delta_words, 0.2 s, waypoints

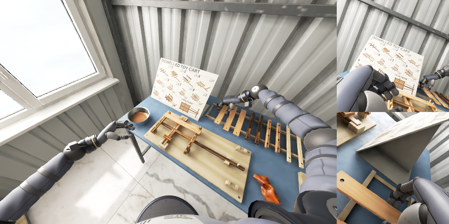R 365 536 517, 0 100 0, -81 0 59, 27, tips 15 26 124, 23 68 125, 7 68 125, -10 40 62, -21 40 56. L -174 444 293, 95 32 4, -9 38 -92, 20, tips 15 -29 124, 21 -64 126, 4 -64 125, -12 -65 122, -28 -67 110. Base. Camera 579, 0 73 69, 100 0 0

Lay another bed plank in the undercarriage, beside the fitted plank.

R left 7 up 45 near 4 tipaway 1 cw 6 close 14t501512497i499493498m500493498r500500498l500500499 L right 0 open 1t500501501i500500500m500500500r500500500l500500500 B500500500
